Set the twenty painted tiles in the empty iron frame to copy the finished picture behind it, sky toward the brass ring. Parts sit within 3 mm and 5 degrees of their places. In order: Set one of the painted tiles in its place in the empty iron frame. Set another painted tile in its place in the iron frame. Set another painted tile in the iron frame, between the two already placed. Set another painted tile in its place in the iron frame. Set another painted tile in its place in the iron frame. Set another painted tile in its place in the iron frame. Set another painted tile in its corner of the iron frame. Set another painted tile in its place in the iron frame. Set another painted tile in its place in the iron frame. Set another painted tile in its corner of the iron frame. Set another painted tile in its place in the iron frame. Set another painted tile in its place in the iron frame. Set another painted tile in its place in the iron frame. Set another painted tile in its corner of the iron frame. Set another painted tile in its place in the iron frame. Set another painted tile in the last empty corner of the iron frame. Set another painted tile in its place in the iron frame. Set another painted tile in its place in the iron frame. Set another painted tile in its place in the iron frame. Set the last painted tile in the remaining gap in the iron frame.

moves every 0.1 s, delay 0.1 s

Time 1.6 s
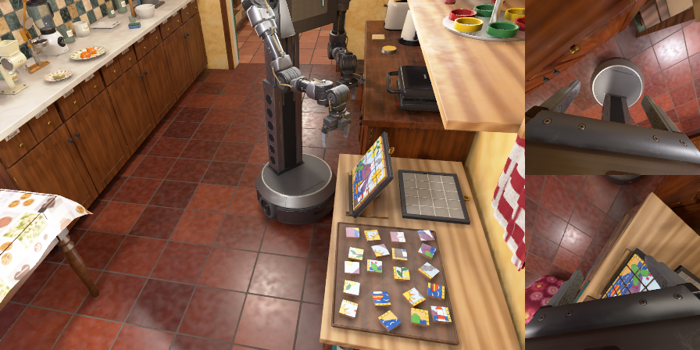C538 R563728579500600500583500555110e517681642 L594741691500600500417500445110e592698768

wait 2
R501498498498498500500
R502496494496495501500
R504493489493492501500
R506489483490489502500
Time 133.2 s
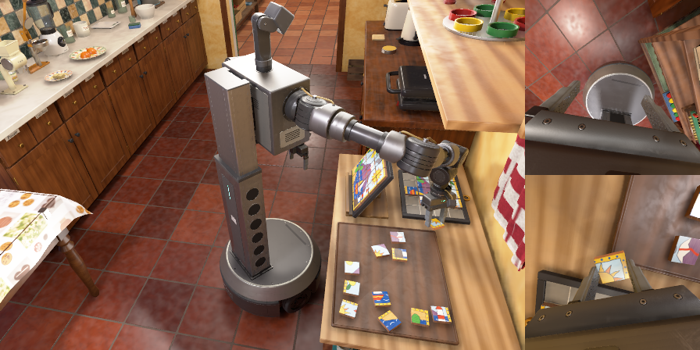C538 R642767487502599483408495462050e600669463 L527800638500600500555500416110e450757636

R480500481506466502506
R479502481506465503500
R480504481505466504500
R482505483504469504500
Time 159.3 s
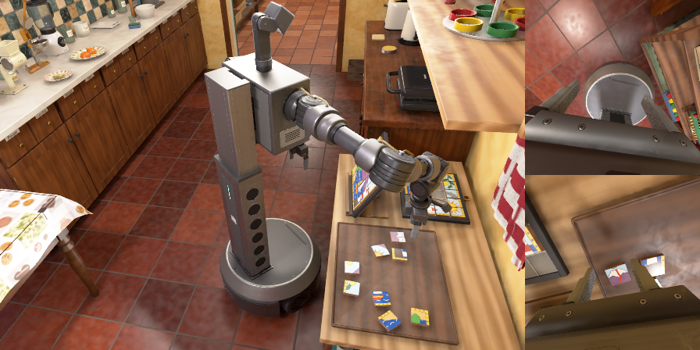C538 R613762472501600500475500403063e570662442 L527800638500600500555500416110e450757636

R447500457500501501500e442488478
R447500456e439488481
R448500457501501500500e440489486
R448499457500501500500e441487490
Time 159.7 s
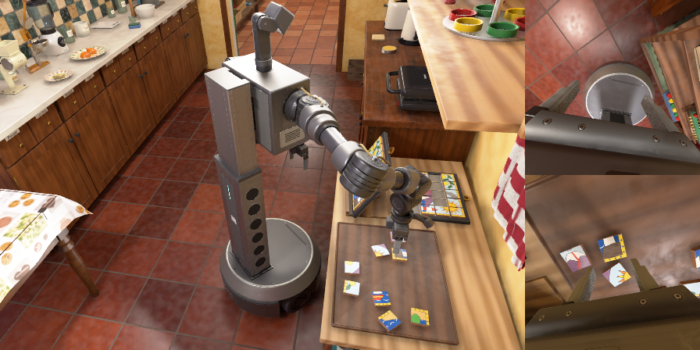C538 R595762458500600500475500403063e547657435 L527800638500600500555500416110e450756636

R448500457e443487494
R447500457500501500500e445489498
R448502456500501500500e445490500
R449503457e451493503
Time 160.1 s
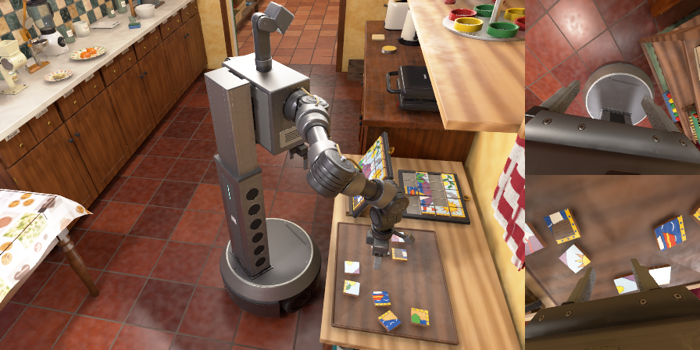C538 R575762442500600500473500404063e526653434 L527800638500600500555500416110e450757636

R455505463500501500500e461496504
R463508471e470500504
R476509481499501500500
R486511488499501500500
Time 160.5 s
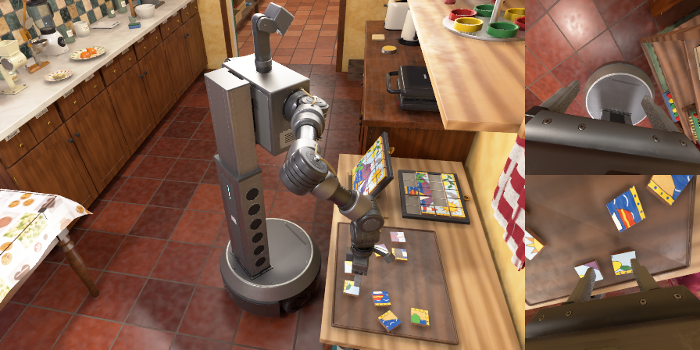C538 R558765430500600500472501404063e513652436 L527800638500600500555500416110e450758636

R494509494
R498507498
hold
hold
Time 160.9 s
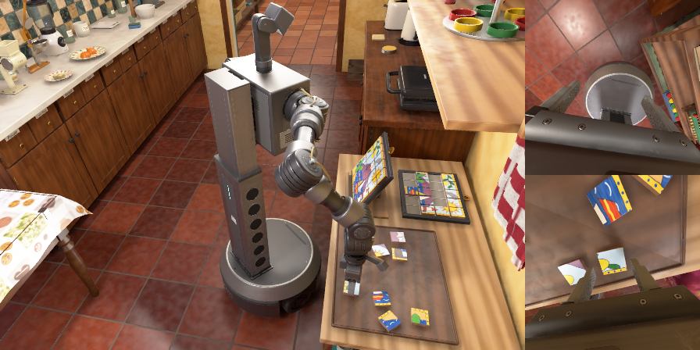C538 R556768427500600500472500404063e513654436 L527800638500600500555500416110e450757636

hold
R500506500500501500500
R501512499
R501514499
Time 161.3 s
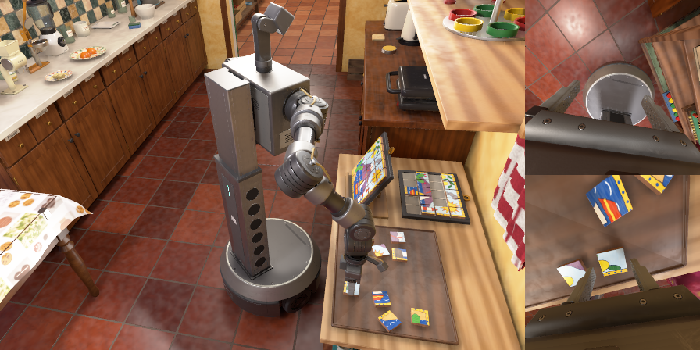C538 R556770427500600500471500404063e513656435 L527800638500600500555500416110e450757636

R501511499
R499507500
hold
R499501500
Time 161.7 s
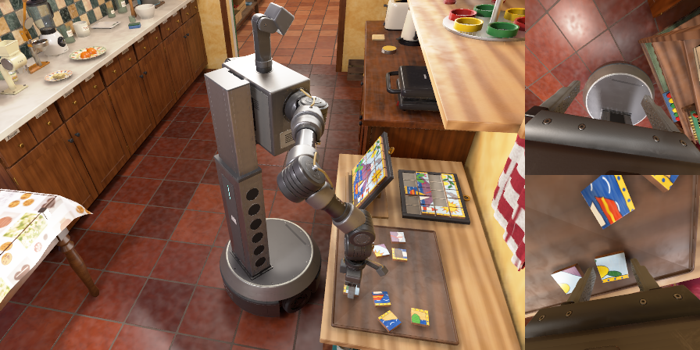C538 R556773427500600500471500404063e514658435 L527800638500600500555500416110e450757636

hold
R500500500500500501481
hold
hold
hold
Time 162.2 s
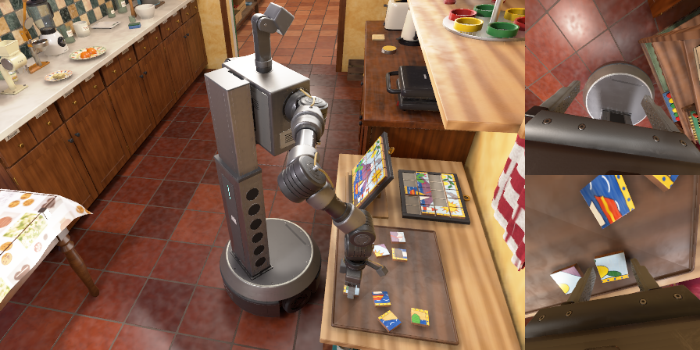C538 R556773427500600500471500404051e515658435 L527800638500600500555500416110e450757636

hold
hold
hold
R500500501500500500490
hold
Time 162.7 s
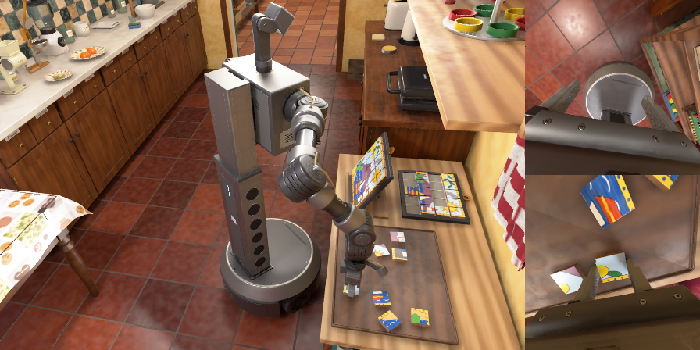C538 R556773427499600500471500404049e515658435 L527800638500600500555500416110e450757636

hold
R500500500
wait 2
R500491500
R502483501
R512477509500503500500
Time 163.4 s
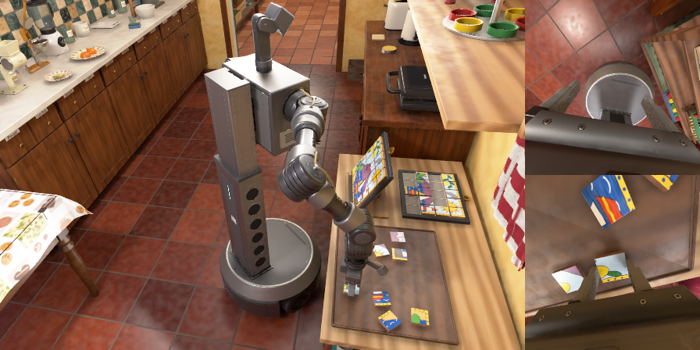C538 R556771427499600500471500404049e515656435 L527800638500600500555500416110e450757636

R525477520501507499500e511490499
R540483532501511499500e523498497
R548489540500513500500e535505496
R552496545500515500500e546512497
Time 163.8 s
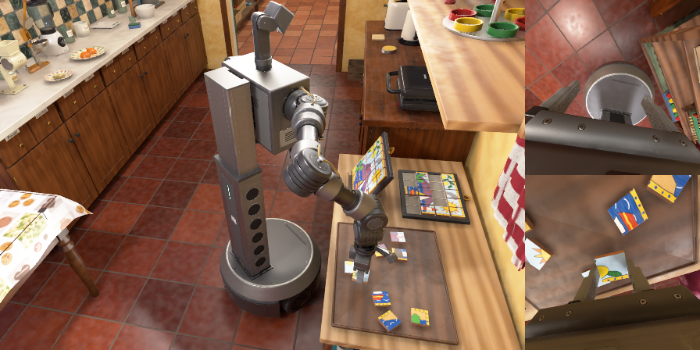C538 R569764437500600500459500409049e522654434 L527800638500600500555500416110e450756636

R553497547500515500500e554513500
R552499547500516500500e555513502
R551500548500515500500e559514506
R551500549500516500500e560515510
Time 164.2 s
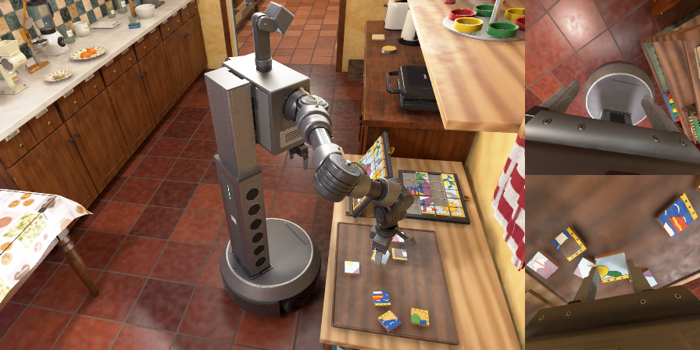C538 R591763457500600500440500420049e543659434 L527800638500600500555500416110e450757636

R550500550500516500500
R549499551501516500500
R548499552501515500500
R547499552500515500500
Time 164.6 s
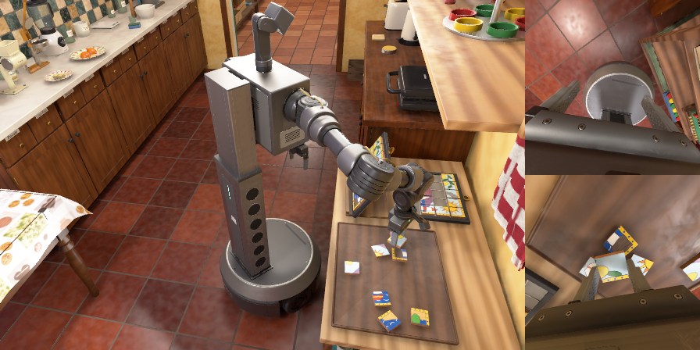C538 R608763473500600501426501432049e567663440 L527800638500600500555500416110e450757636

R546500553500516500500
R545500554500516500500
R543500554500516500500
R543499555500515499500e551505543
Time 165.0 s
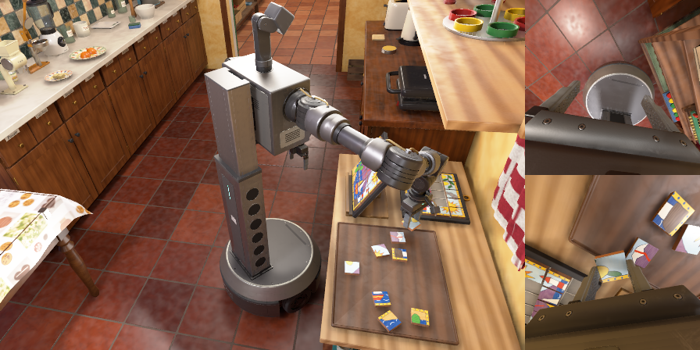C538 R626763493500600501414500449049e590666454 L527800638500600500555500416110e450757636

R542499556500515499500e549502548
R542499557500515499500
R540500557500516500500
R539500558500516500500
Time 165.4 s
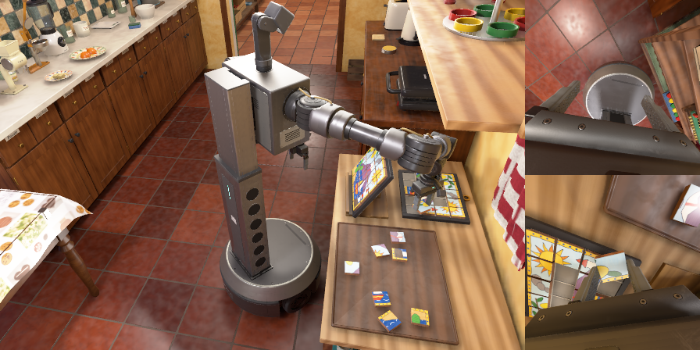C538 R645763517500600500405500470049e608667472 L527800638500600500555500416110e450757636

R538499558500515500500
R537499559500515499500
R536500560500515499500e527503566
R535501561500515499500
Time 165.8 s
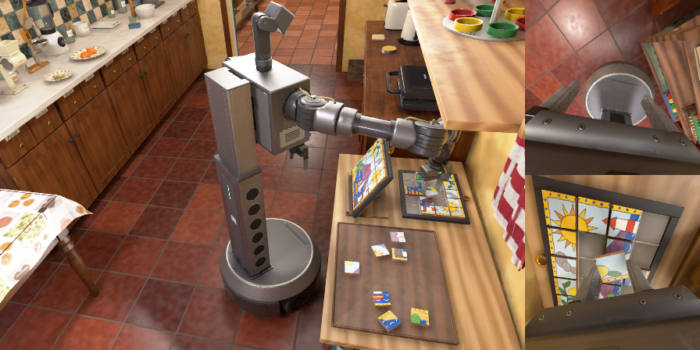C538 R657764536500600500401500487049e620669495 L527800638500600500555500416110e450757636

R535500560500515499500
R530501555500516499500
R525503547500516499500
R518505535500514500500
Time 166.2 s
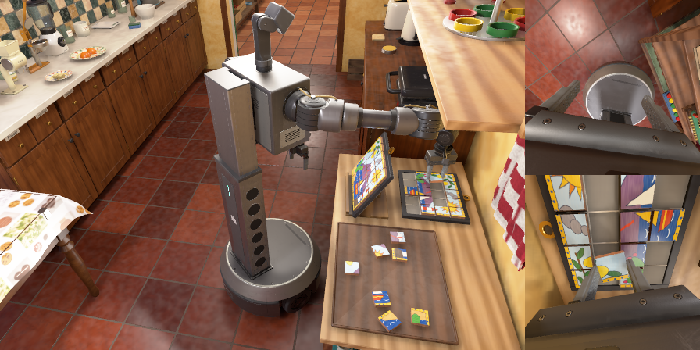C538 R670764557501600500400501508049e625672521 L527800638500600500555500416110e450757636

R513507525500513500500
R507508513500510499500
R503508504500507499500
R501506499
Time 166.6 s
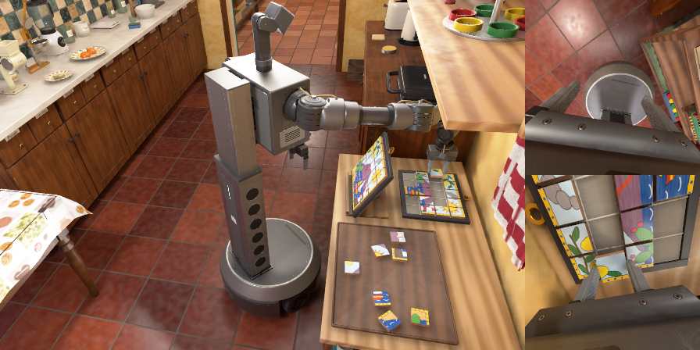C538 R673767563501600500402501522049e625676533 L527800638500600500555500416110e450757636

R500504499
hold
hold
hold
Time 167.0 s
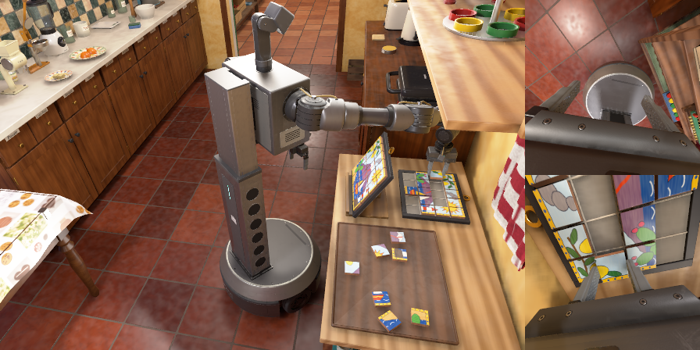C538 R673768563501600500403501522049e625676533 L527800638500600500555500416110e450757636

hold
R500503500500500501500
R499507501
R499508501
R499506501
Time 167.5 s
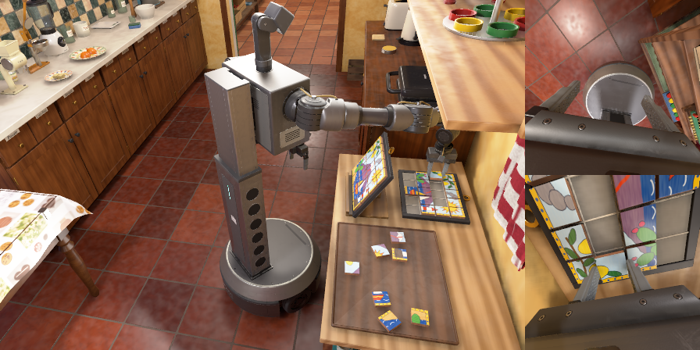C538 R673770564500600500403500522049e625678534 L527800638500600500555500416110e450757636

R500504500
R500503500500500500511
R500501499
hold
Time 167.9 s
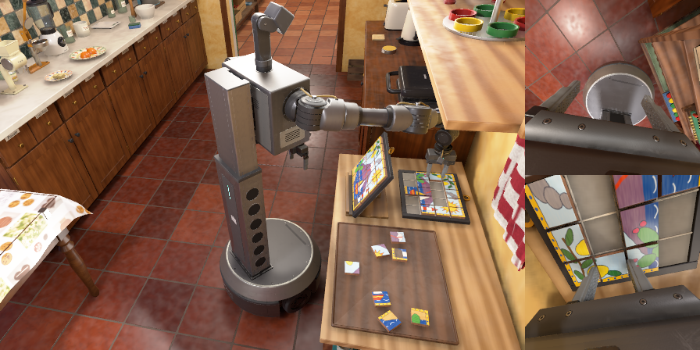C538 R673772564500600500403500522060e625679535 L527800638500600500555500416110e450757636

hold
hold
hold
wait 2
R500491500
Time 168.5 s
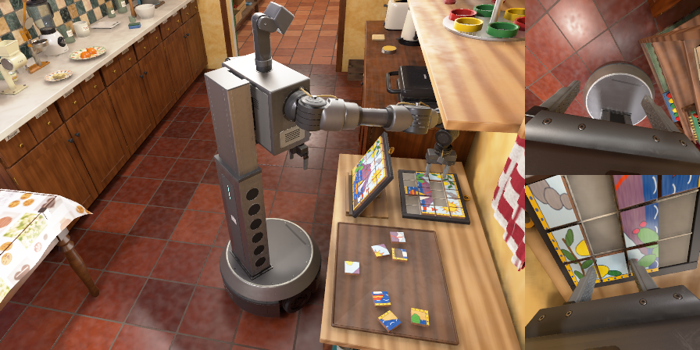C538 R673772563500600500403500522060e625679535 L527800638500600500555500416110e450757636

R499483497
R494478484
R486481468500500500503
R480486450
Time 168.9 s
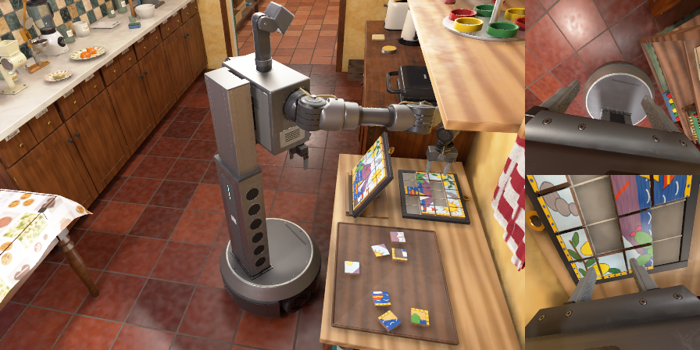C538 R671765558500600500403500522060e625674524 L527800638500600500555500416110e450757636

R477491441500501500500e493489427
R474495435e487489427
R473497435
R473499436
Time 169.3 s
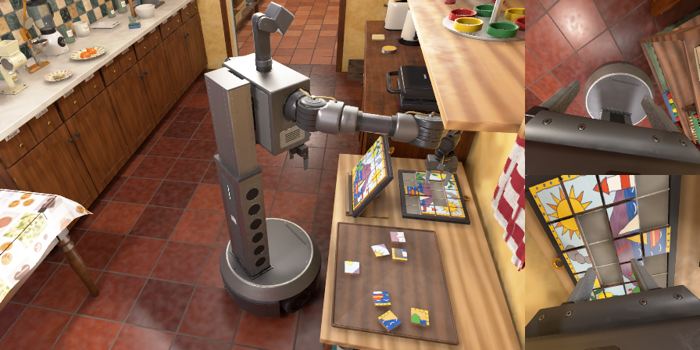C538 R661762535501600500403501523063e620670497 L527800638500600500555500416110e450756636

R474501435
R474500435
R474500434
R474499435
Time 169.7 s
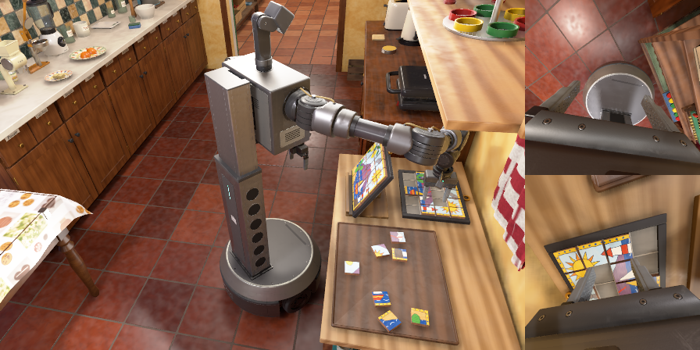C538 R650762510501600500403501523063e609668474 L527800638500600500555500416110e450756636

R474499436
R474500435500501501500
R473500435
R474500435
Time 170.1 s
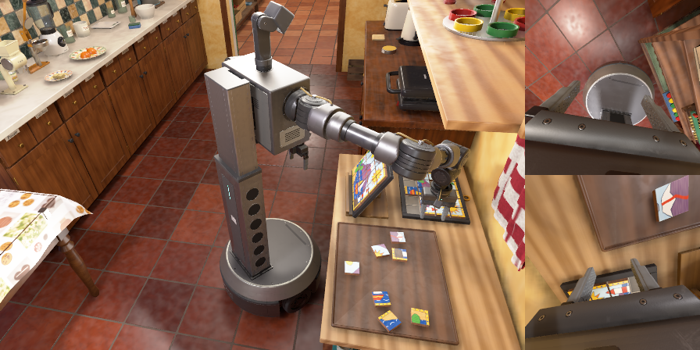C538 R640762486500600500403500524063e594666457 L527800638500600500555500416110e450756636

R474500435
R474500434e460495471
R474500435e461496475
R474500436500501500500e463496478
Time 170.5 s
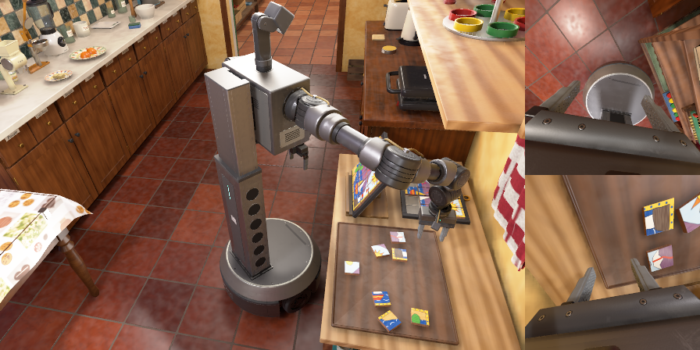C538 R629763461500600500403500524063e579664446 L527800638500600500555500416110e450758636

R474499435e465493481 Le500500500
R474500435
R474499435
R474500435
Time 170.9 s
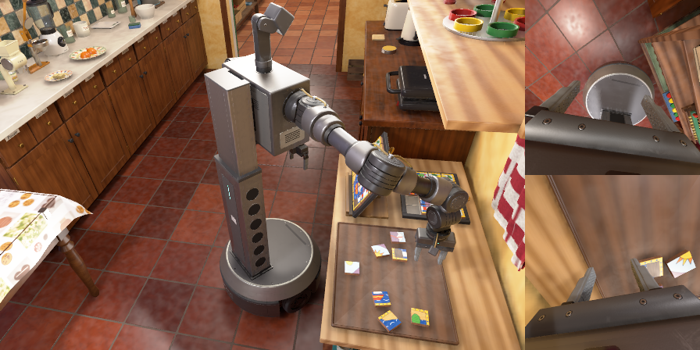C538 R619762437500600500403499525063e567661441 L527800638500600500555500416110e450758636

R474500435
R474502435e489500494
R474503437499501499500
R478505445
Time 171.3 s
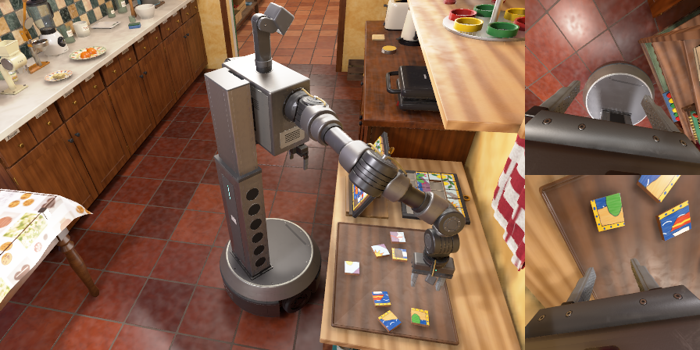C538 R607763410500600500403500525063e562660439 L527800638500600500555500416110e450757636

R483507456
R489509471
R494510483
R497509492
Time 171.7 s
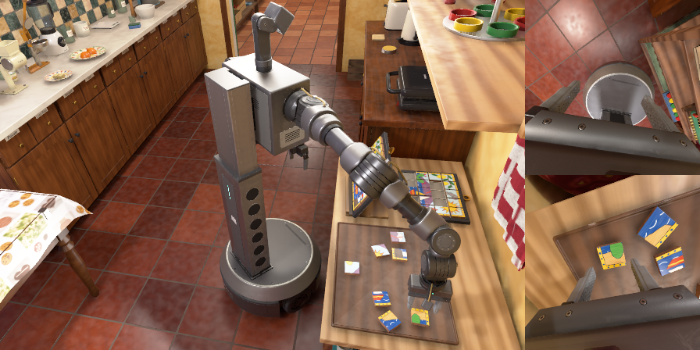C538 R603766400500600500403500525063e564663440 L527800638500600500555500416110e450757636

R499507497
hold
hold
hold
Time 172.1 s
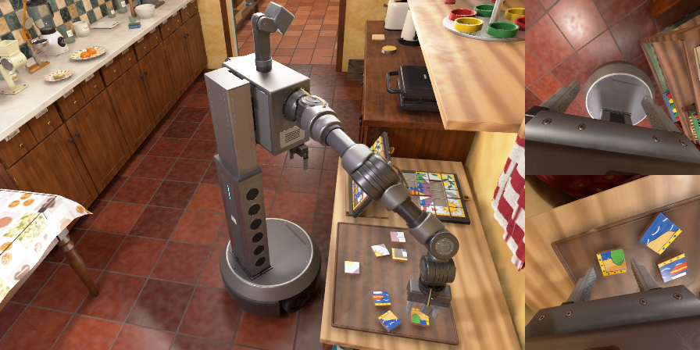C538 R603768399500600500403500525063e565664440 L527800638500600500555500416110e450757636

R499507501500501501500
R499513501
R501516501
R501513500501500500481
R500508500
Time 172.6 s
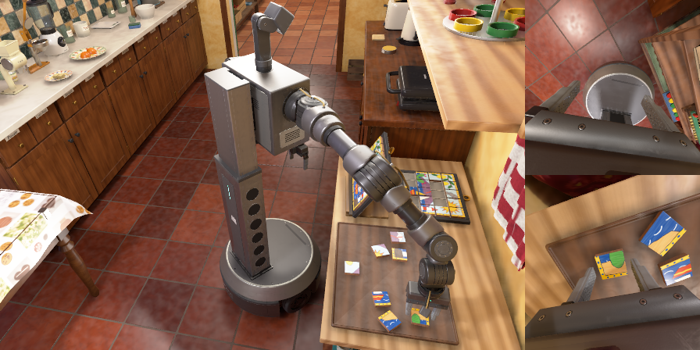C538 R603773399499600500403499526063e568668441 L527800638500600500555500416110e450757636

R499504500
hold
hold
hold
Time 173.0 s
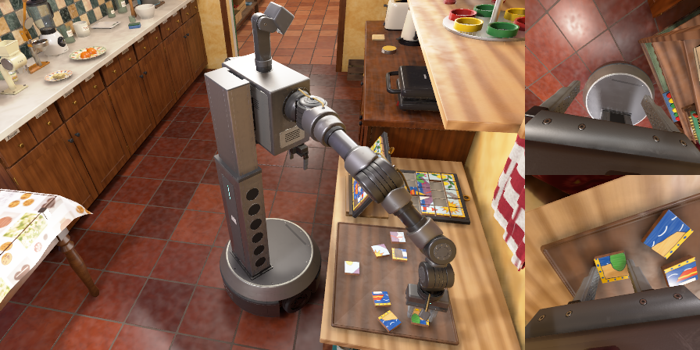C538 R603774399500600501403499526050e569668441 L527800638500600500555500416110e450757636

R500492500
R500483502499500500490
R503477514500497500500
R506476530500493500500
R511480548500488500500
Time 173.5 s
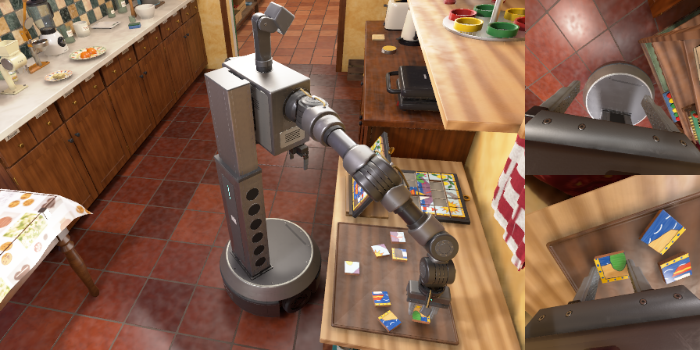C538 R603768402500600500403500524049e564662439 L527800638500600500555500416110e450757636

R514486559500485500500
R516493566500483500500e492493497
R516497567501484500500
R516499567501484500500
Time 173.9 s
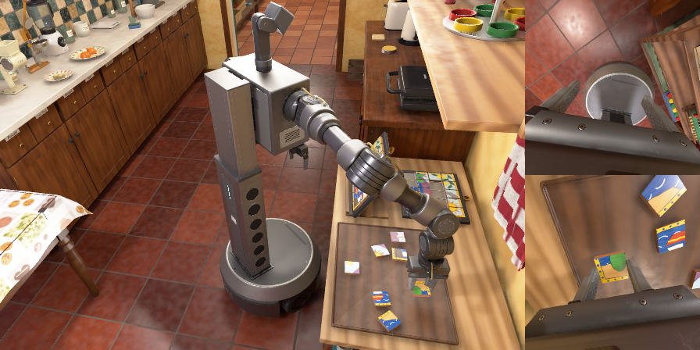C538 R609764424500600499400500505049e560658438 L527800638500600500555500416110e450757636

R515500566501484500500
R515500567500483500500
R515500567500483500500
R515500567500483500500
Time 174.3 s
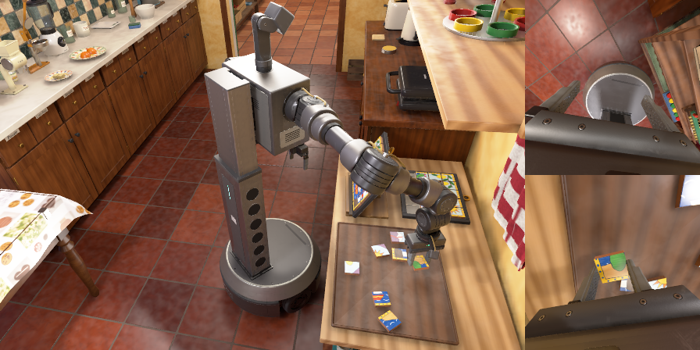C538 R616763449500600499401500483049e567659441 L527800638500600500555500416110e450757636

R515500566501484501500
R516500566501484500500
R516499567501483500500
R515500567500483500500
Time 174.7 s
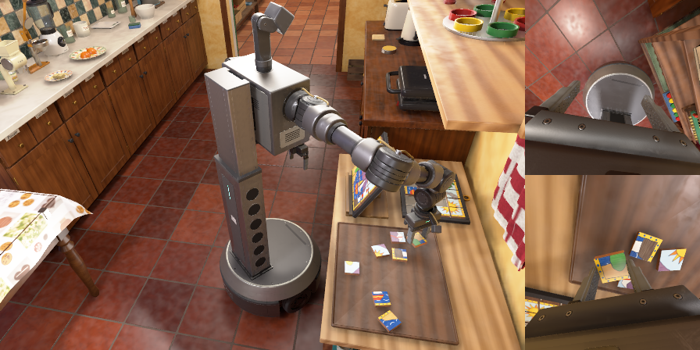C538 R622764474500600500407500463049e580663447 L527800638500600500555500416110e450757636

R515499567500483500500
R515500567500484500500
R515500566500484500500e542509538
R515500566500484500500e542508544
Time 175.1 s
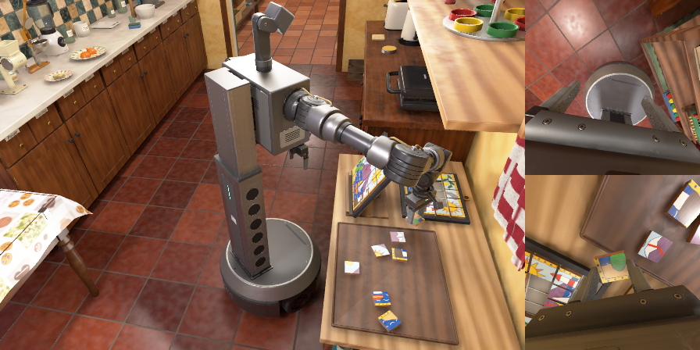C538 R629764502500600500419500441049e596668459 L527800638500600500555500416110e450757636

R516499566500483500500
R515500566500483500500
R515499567500483500500
R516499567500484500500
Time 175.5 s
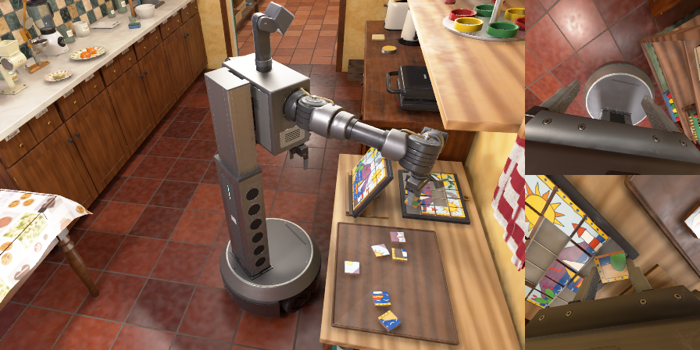C538 R635764524500600500432500426049e611671478 L527800638500600500555500416110e450757636

R516499566500484500500
R515501566500484500500
R514501566500483499500e521496563
R513503559500483499500e516493559
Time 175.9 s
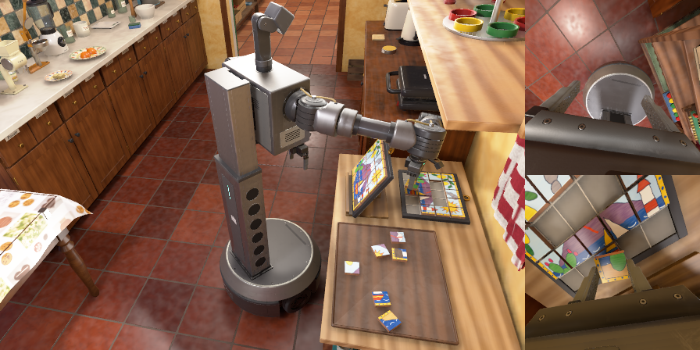C538 R642764549499600499450499414049e622673501 L527800638500600500555500416110e450757636

R512503551500484499500
R509506538500485500500
R506508527501487500500
R503509512501490500500
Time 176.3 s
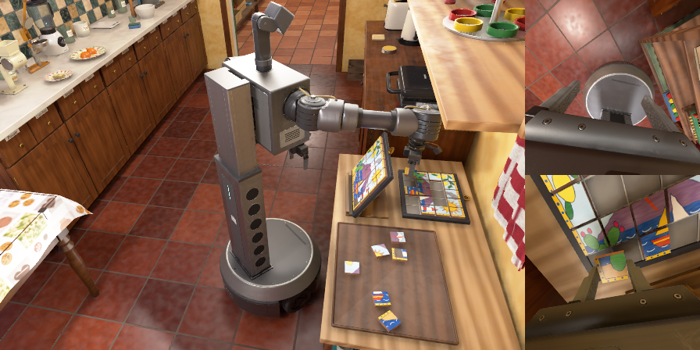C538 R646766567500600499469499405049e625672518 L527800638500600500555500416110e450757636

R501508504500493500500
R500506500
R500504500
R500502500
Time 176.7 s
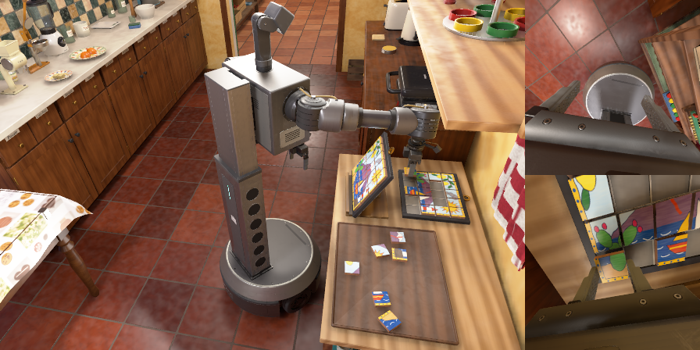C538 R647769569500600499477499403049e625673520 L527800638500600500555500416110e450757636

hold
hold
hold
R499504500
R499509501
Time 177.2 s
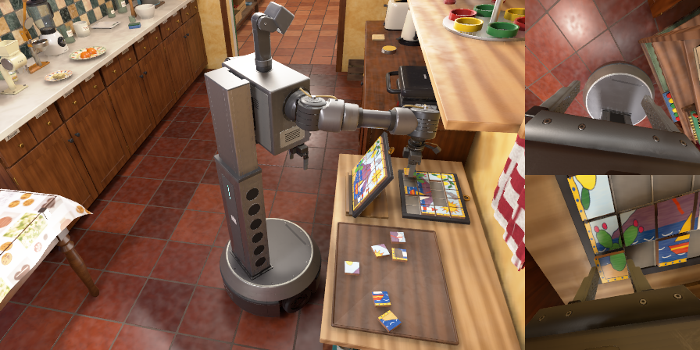C538 R647769569500600499477499403049e625674520 L527800638500600500555500416110e450757636

R499511501
R500508501
R500505500501500500500
R500503500501500500511
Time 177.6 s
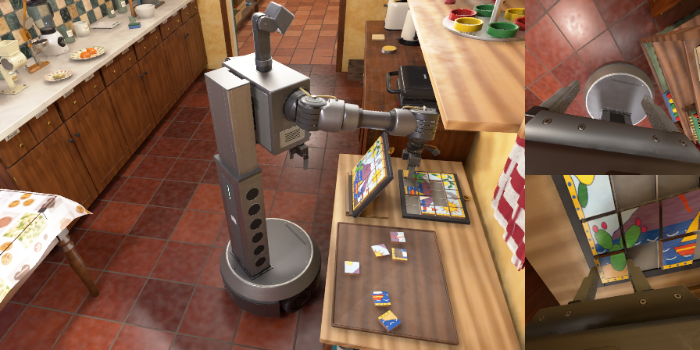C538 R647773570500600499477499403049e625676521 L527800638500600500555500416110e450757636

hold
hold
hold
hold
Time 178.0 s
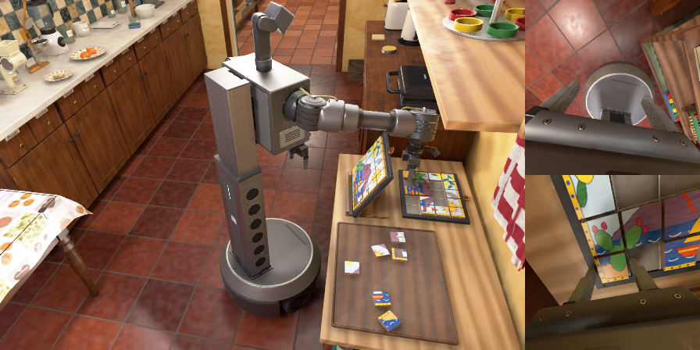C538 R647773570500600500477500403060e625676520 L527800638500600500555500416110e450757636

hold
R499491499
R499483497
R495476485500499500500
R492477470500499500503
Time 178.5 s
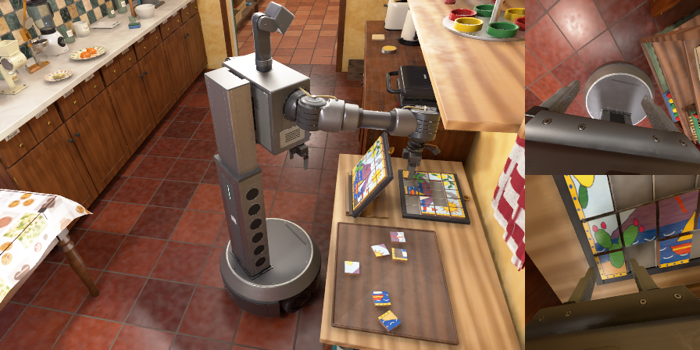C538 R646768568500600500477500403060e625673517 L527800638500600500555500416110e450757636

R490482452500498500500
R491488441
R493494435500498500500
R496497434e482491444
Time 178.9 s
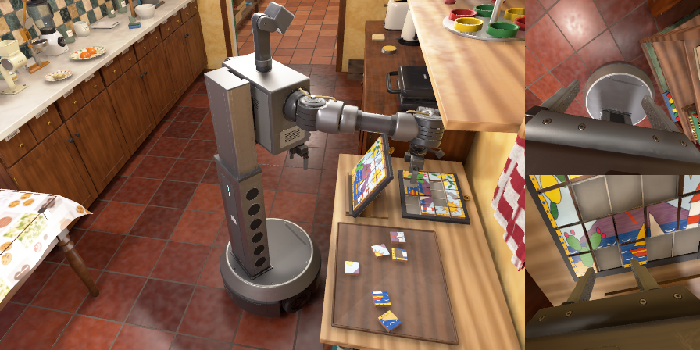C538 R642763548500600500479500402063e620669497 L527800638500600500555500416110e450757636

R498498435499498501500
R498499435499498501500
R497499435500498500500
R494500434500498500500
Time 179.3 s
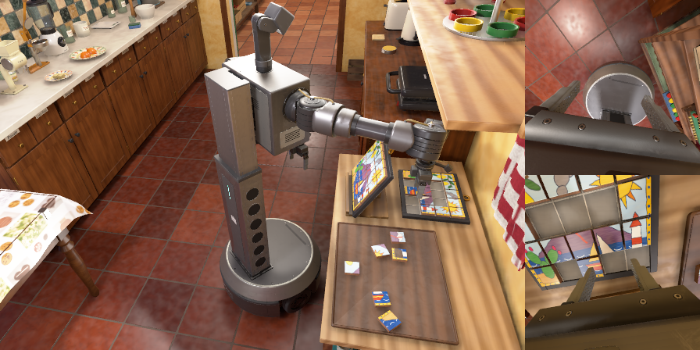C538 R641762523500600500482500402063e611667477 L527800638500600500555500416110e450757636

R488500436500498500500
R482500437500498500500
R474500442500498500500
R467501445499498500500
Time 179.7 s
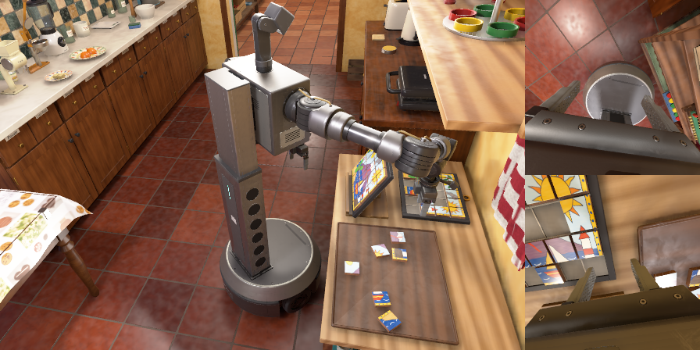C538 R634762499500600500485500401063e596666460 L527800638500600500555500416110e450757636

R458502452499498500500
R453503459500498500500
R454505469500498500500
R459507478
